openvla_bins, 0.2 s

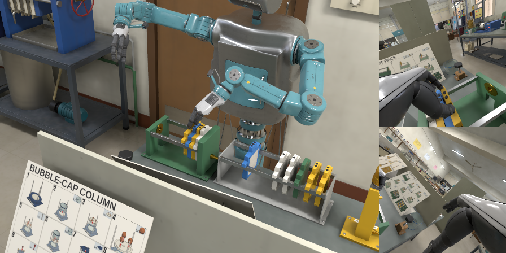R -258 -253 1540, -6 100 6, -6 6 -100, 96, tips 15 -12 123, 21 106 124, 4 106 125. L 15 -12 1499, -41 68 61, 51 -38 77, 24, tips 16 -20 125, 15 -74 125, 6 -45 63. Base. Camera 961, 2 -85 -53

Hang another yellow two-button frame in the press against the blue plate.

128 128 128 128 128 128 255 128 128 128 128 128 128 128 128 128 128 134 131 128 128 128 26 128 128 128 128 128 128 128 128 128 128 128 128
